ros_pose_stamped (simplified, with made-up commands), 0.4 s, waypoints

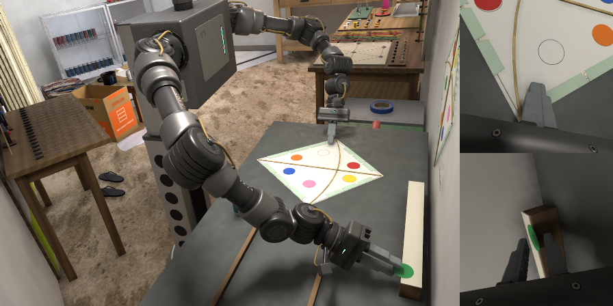R 700 -462 51, 93 -6 -37, -37 2 -93, 22. L 488 142 16, -3 -58 -82, -100 6 0, 0. Base. Camera 651 -1077 713, -38 78 -50, 92 36 -14
right_pose: {position: {x: 0.7005, y: -0.4621, z: 0.0511}, orientation: {x: -0.568, y: 0.602, z: -0.409, w: 0.384}}
right_gripper: {position: 0.0223}
left_pose: {position: {x: 0.4878, y: 0.1418, z: 0.0163}, orientation: {x: 0.654, y: -0.693, z: 0.208, w: 0.221}}
left_gripper: {position: 0.0000}
base: {forward: 0.0000, left: 0.0000, turn_left: 0.000}

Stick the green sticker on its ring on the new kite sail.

right_pose: {position: {x: 0.7064, y: -0.4619, z: 0.0506}, orientation: {x: -0.567, y: 0.603, z: -0.409, w: 0.384}}
right_gripper: {position: 0.0003}
left_pose: {position: {x: 0.4867, y: 0.1418, z: 0.0131}, orientation: {x: 0.653, y: -0.695, z: 0.206, w: 0.220}}
